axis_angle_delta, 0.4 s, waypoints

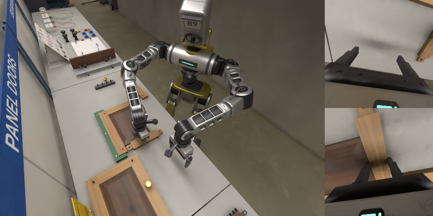R 543 -59 28, 0 0 -100, 46 89 0, 49. L 565 180 113, 0 0 -100, -46 -89 0, 110. Base. Camera 915 279 825, -59 -33 -73, -50 87 1

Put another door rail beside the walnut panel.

right position: 0.3 -0.8 0.0; rotation: 0.14 0.94 0.31 0.1; gripper: 3.9
left position: 0.0 0.0 0.0
